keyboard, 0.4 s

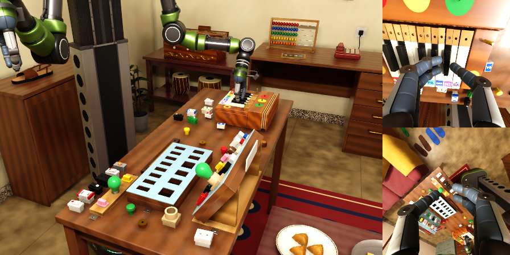R -457 240 844, 0 100 1, -54 -1 84, 24, tips 0 -21 145, 12 20 147, -12 20 147. L 229 595 1492, 0 100 3, -42 3 -91, 14, tips 0 15 145, 12 -16 146, -12 -16 146. Base. Camera 1511, 0 45 89, 100 0 0

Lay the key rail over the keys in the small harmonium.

L> r11 index 0 1 0
